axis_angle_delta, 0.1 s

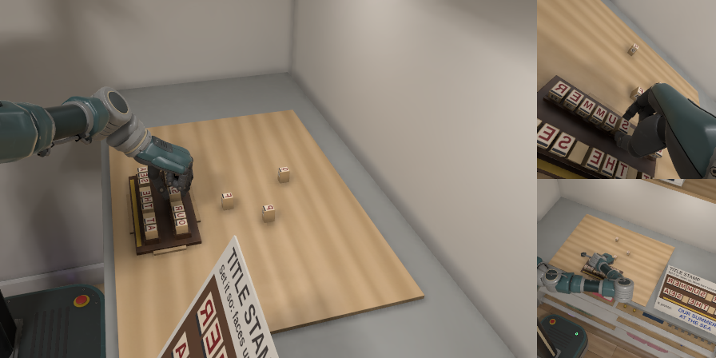R 432 -230 54, -1 -1 -100, 100 0 -1, 8, tips 15 30 124, 15 62 125, 7 45 63, -10 42 56, -22 42 51. Base. Camera 390 -1030 643, 23 78 -58, 96 -27 1

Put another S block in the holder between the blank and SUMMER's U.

position: 0.0 0.0 -0.6; rotation: -0.13 -0.94 0.30 0.1; gripper: 0.0; thumb: 0.2 1.3 -0.4; index: 0.2 -1.2 -0.4; middle: 0.0 0.0 0.0; ring: 0.0 0.0 0.0; little: 0.0 0.0 0.0
base: 0.0 0.0 0.0
